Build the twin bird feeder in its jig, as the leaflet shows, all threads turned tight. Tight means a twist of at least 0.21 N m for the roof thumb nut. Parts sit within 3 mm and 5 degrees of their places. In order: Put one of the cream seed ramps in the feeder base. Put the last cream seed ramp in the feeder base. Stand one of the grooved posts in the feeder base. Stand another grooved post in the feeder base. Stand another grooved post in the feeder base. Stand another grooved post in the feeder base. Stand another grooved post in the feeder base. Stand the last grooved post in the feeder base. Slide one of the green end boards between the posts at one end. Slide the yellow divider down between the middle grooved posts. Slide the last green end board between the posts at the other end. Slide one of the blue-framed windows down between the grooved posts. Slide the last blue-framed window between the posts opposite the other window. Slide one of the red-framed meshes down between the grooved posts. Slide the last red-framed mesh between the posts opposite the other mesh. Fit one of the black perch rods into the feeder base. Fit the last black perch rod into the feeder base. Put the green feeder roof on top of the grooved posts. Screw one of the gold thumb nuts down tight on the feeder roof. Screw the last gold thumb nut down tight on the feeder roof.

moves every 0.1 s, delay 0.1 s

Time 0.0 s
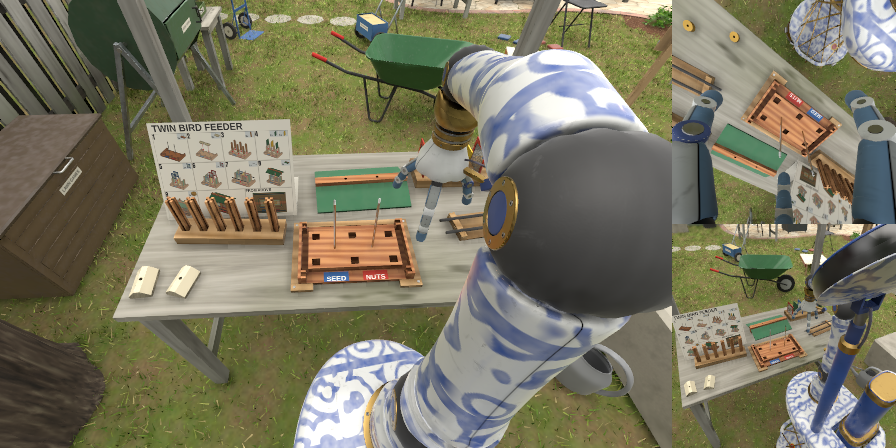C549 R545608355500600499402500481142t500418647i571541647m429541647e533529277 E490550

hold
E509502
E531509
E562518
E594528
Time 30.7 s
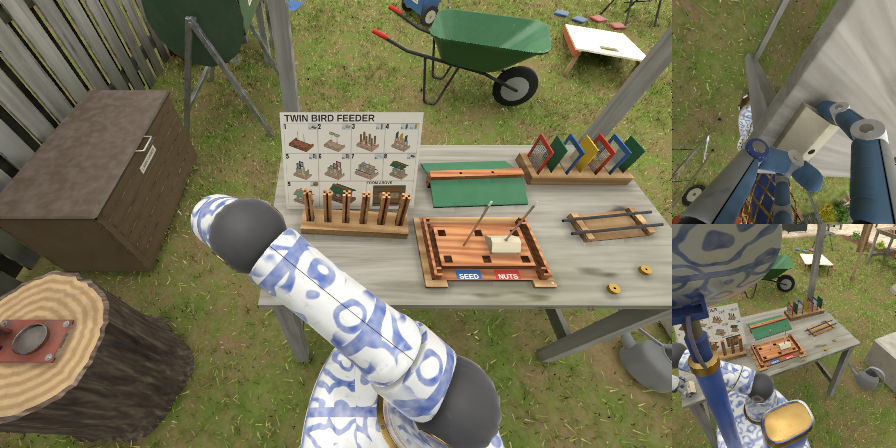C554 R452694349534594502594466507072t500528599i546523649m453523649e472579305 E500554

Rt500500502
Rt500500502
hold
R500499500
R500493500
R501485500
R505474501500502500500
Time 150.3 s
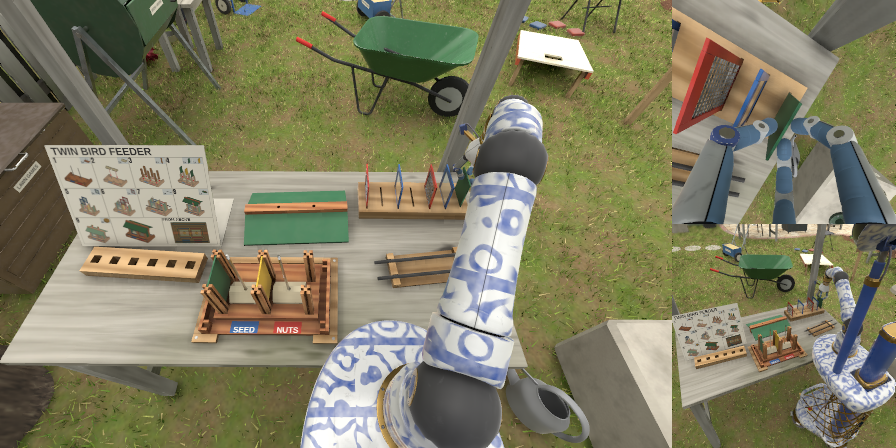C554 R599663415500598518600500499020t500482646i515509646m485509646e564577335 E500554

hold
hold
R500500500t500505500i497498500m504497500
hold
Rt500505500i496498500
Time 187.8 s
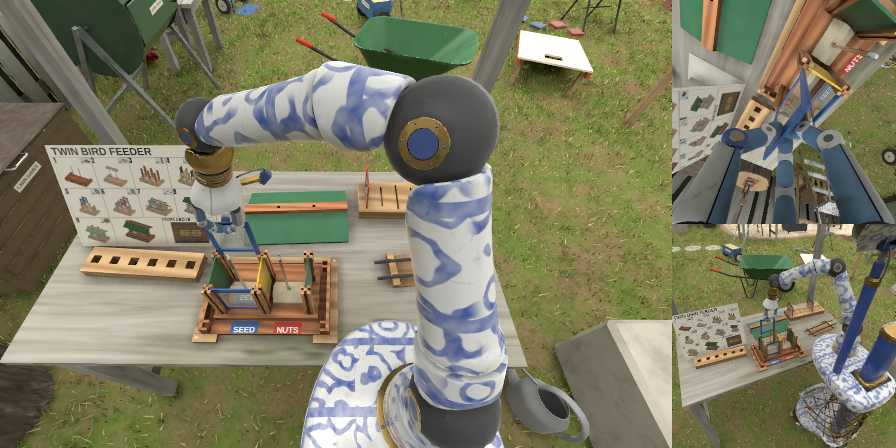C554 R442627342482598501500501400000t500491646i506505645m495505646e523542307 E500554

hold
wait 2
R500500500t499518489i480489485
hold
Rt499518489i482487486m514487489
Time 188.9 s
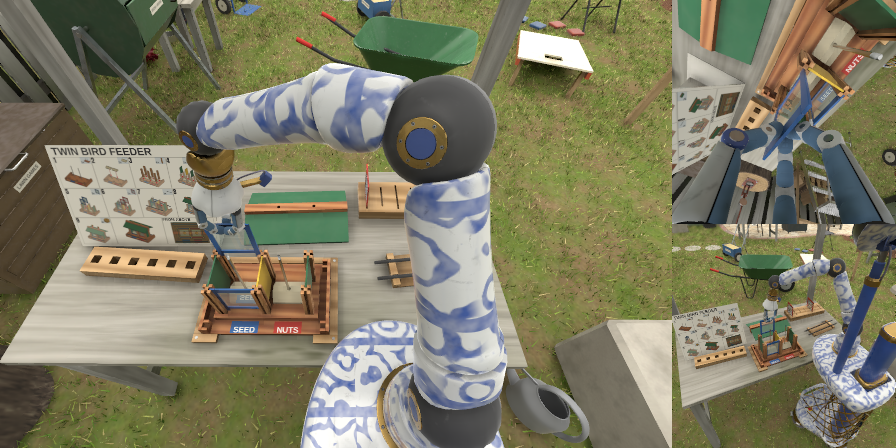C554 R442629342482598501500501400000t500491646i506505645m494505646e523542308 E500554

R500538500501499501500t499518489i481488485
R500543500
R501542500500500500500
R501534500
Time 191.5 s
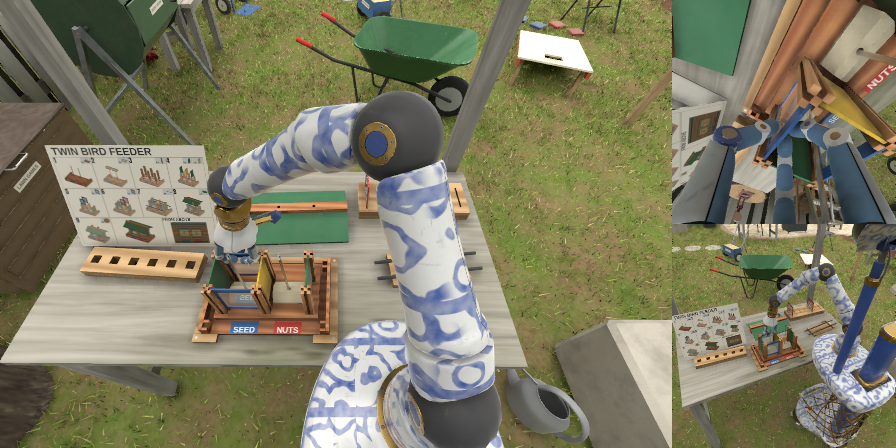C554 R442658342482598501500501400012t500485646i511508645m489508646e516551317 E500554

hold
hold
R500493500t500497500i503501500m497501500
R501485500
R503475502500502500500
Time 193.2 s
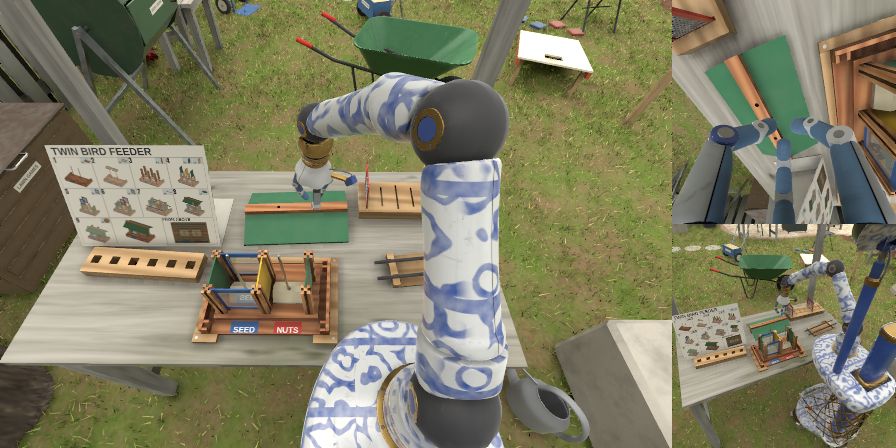C554 R487651384492599510422500437020t500482646i515509646m484509646e532549319 E500554

R547506543502526500500
R547506543503527500500
R546506542503526500500
R541506538503523500500
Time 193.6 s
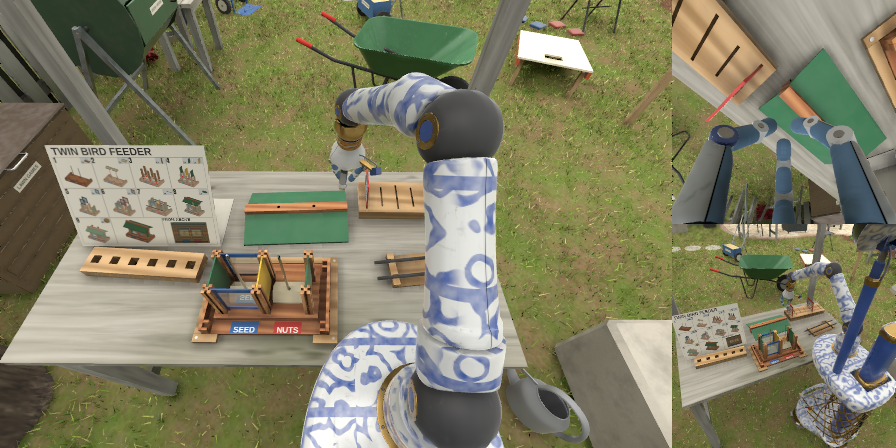C554 R508654404497599514404501473020t500482646i515509646m484509646e536556325 E500554

R534505532502519500500
R523503522502514501500
R514502513502508500500
R507500506501504500500
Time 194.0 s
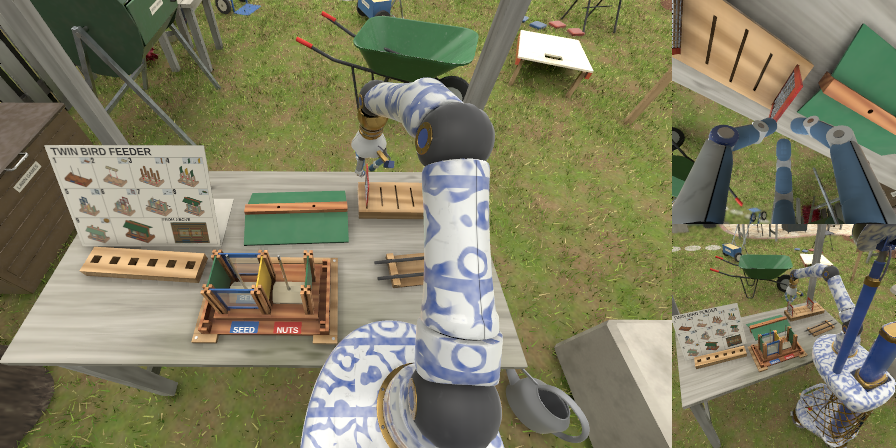C554 R522656416500599517400500499020t500482646i515509646m484509646e539564332 E500554

R501500502501501500500
hold
hold
hold
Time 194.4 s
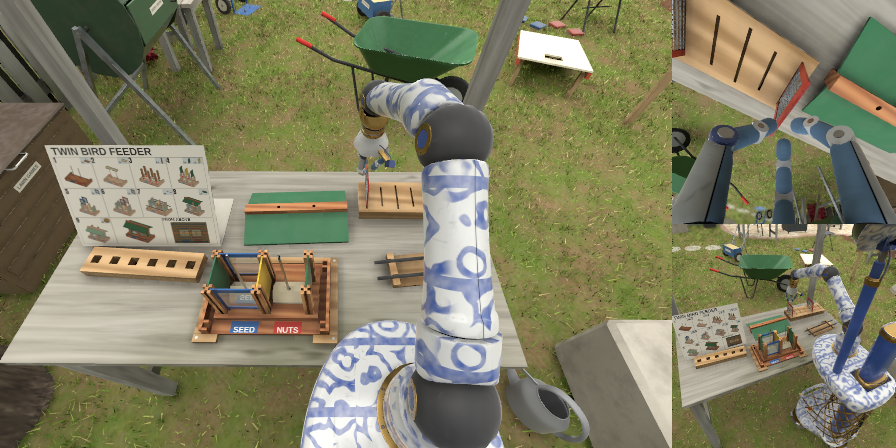C554 R523656417500598518400500501020t500482646i515509646m484509646e539564332 E500554

hold
hold
R500503497500501500500
R500507495
R500513496
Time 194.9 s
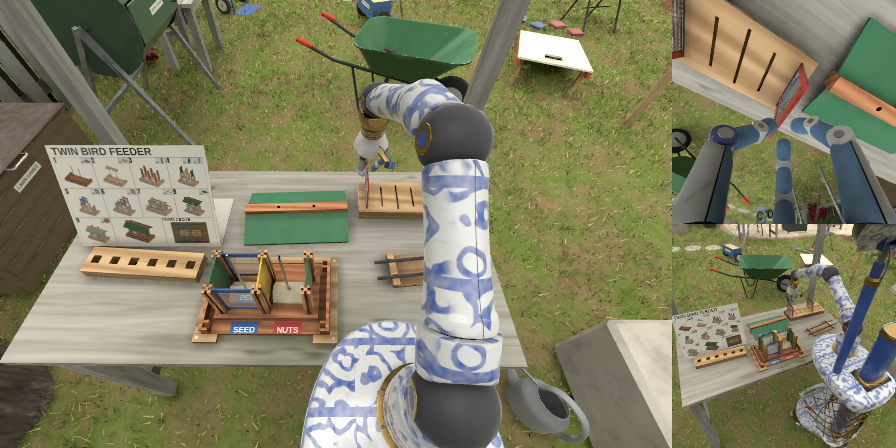C554 R523657417500598518400500502020t500482646i515509646m484509646e539564332 E500554

R500518498
R500517499
R500511499
R500505499
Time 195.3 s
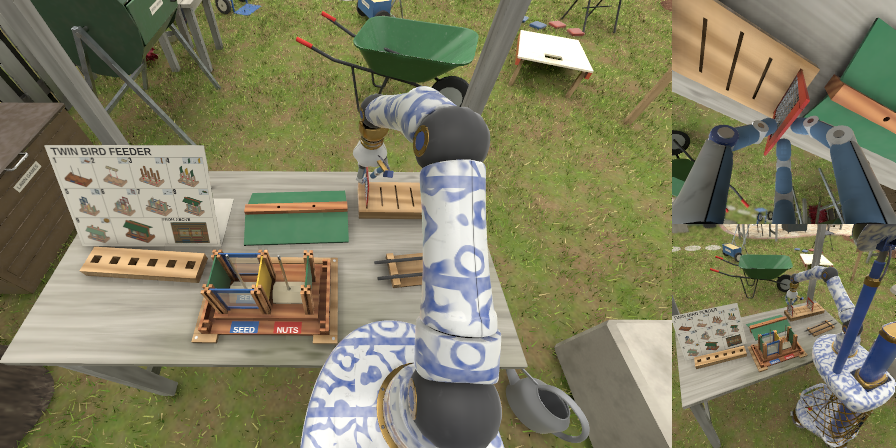C554 R523664416501598517400500502020t500482646i515509646m484509646e539566333 E500554

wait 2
Rt500502500i498499500m502499500
Rt500504500i496498500m504498500
R500500500
Rt500504500i496498500m504498500
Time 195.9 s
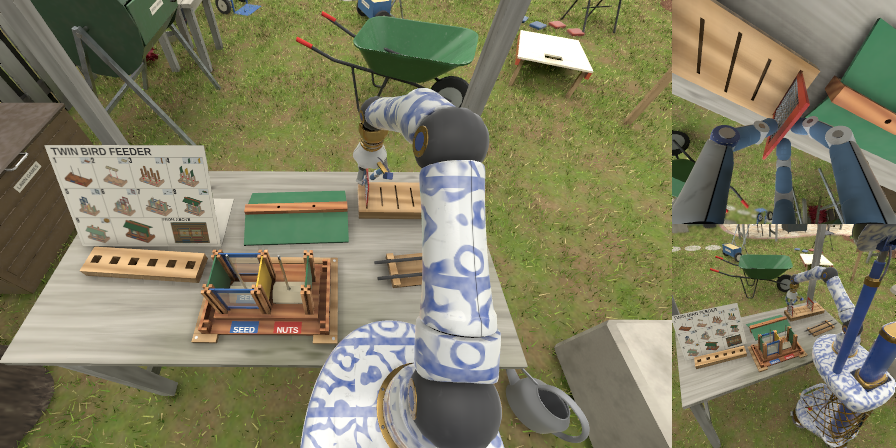C554 R523665416500598518400500502017t500484646i514508646m486508646e539566334 E500554

Rt500504500i496498500m504498500
Rt500504500i496498500m504498500
Rt500502500i496497500m504498500
Rt500499500i500499500m504497500
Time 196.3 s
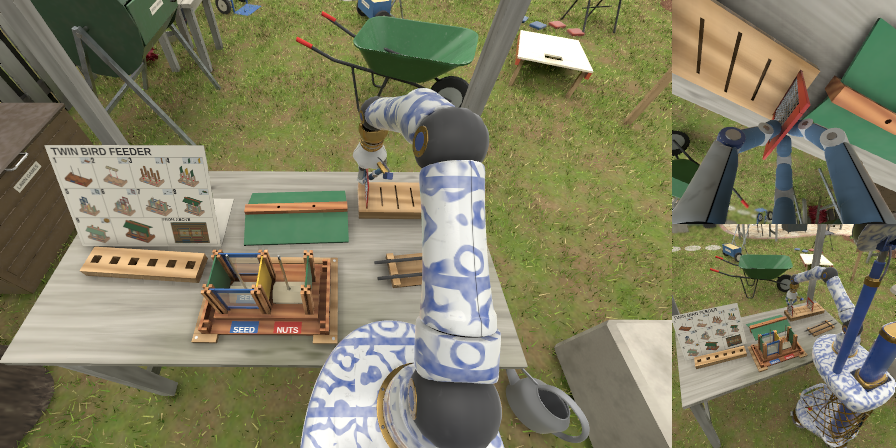C554 R523665416500598518400500502008t500488646i510506647m490506647e539566334 E500554

Rm505497500
Rm505496500
Rt500505498i494497497m505497497
Rt500511495i486492492m512493491
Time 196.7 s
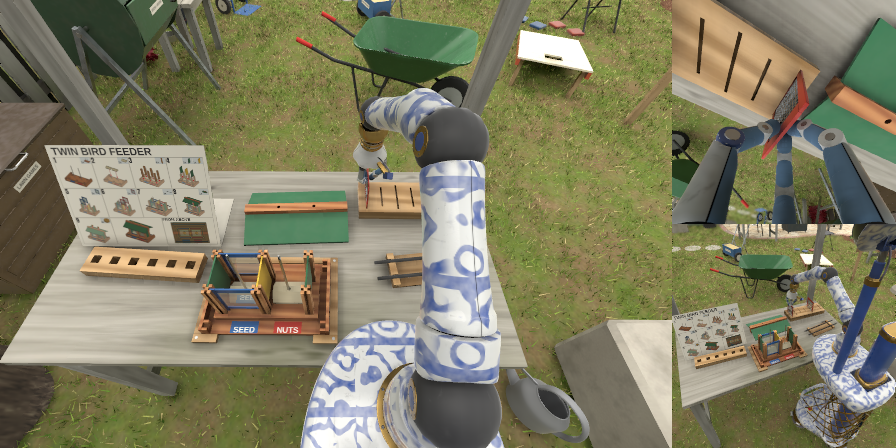C554 R523665416500598518400500502006t500486647i509505647m494504648e539566334 E500554

Rt500517491i479488486m518489485
Rt500517490i480488485m519488484
hold
Rt500516491
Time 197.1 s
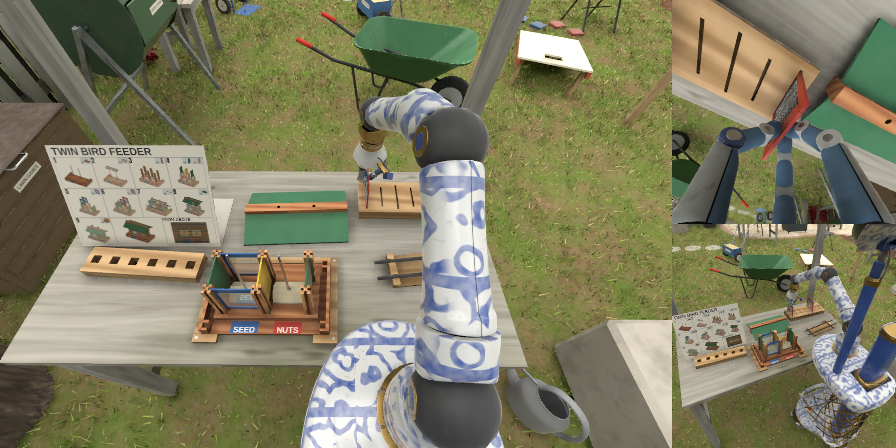C554 R523665416500598518400500502000t500489646i506504645m495504646e539566334 E500554

Ri481489486
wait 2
R500493500
R500485500
R500476499
R499467498499501500500
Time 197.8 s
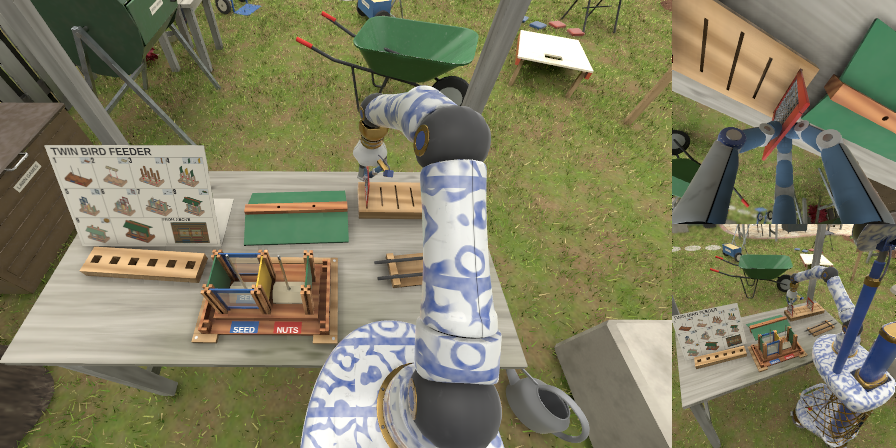C554 R523662416500598518400500502000t500489646i506504645m495504646e539565333 E500554

R496458494499504500500
R493451487499507500500
R486451474499511501500
R479457463498516501500
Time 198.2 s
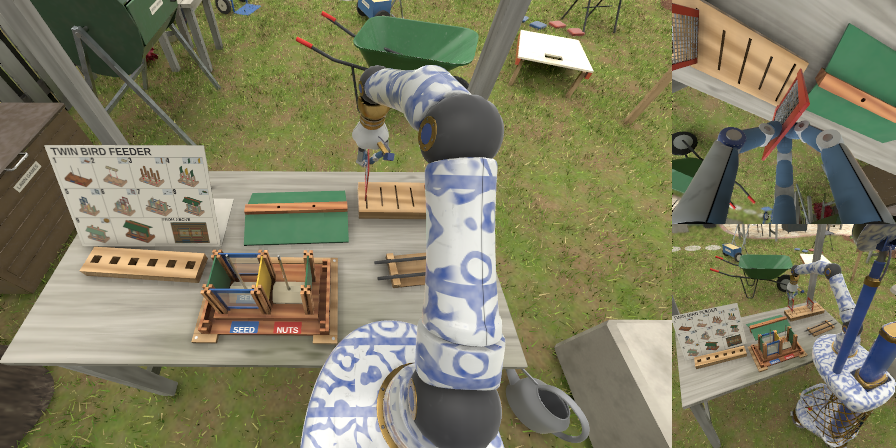C554 R521644413501599517400500508000t500489646i506504645m495504646e538557326 E500554

R474465456497521501500
R471473452497523501500
R471476449498524501500
R470476448498525501500
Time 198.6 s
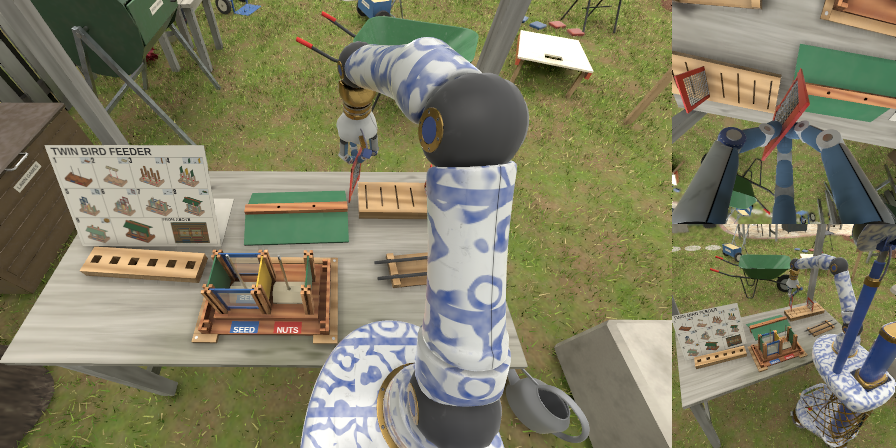C554 R511628394505599514407499536000t500489646i506504645m495504646e532543311 E500554

R470477448497525500500
R470477449498524500500
R470477449498524500500
R470477448498524500500
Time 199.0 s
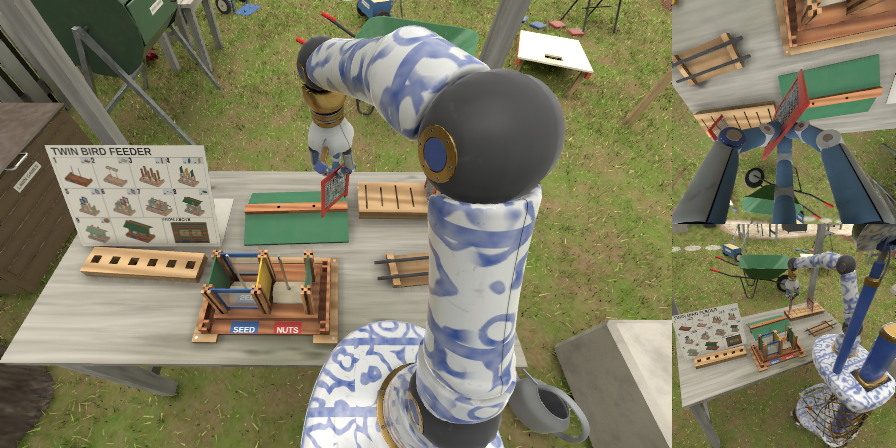C554 R498617371509599510427499568000t500489646i506504645m495504646e528534294 E500554

R470477448499524499500
R470477448499525499500
R470478448499525499500
R470482448499525498500
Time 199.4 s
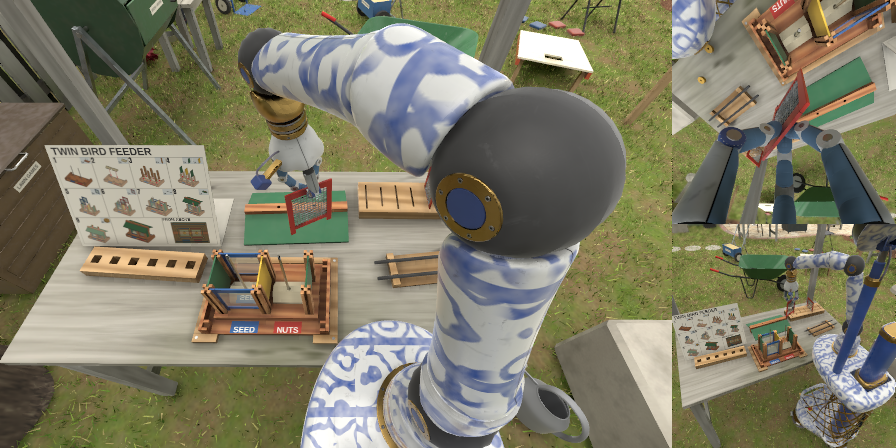C554 R485607348513599506456500590000t500489646i506504645m495504646e527530282 E500554

R470496449499524498500
R472512453500522498500
R480529466500516499500
R489540480499509500500
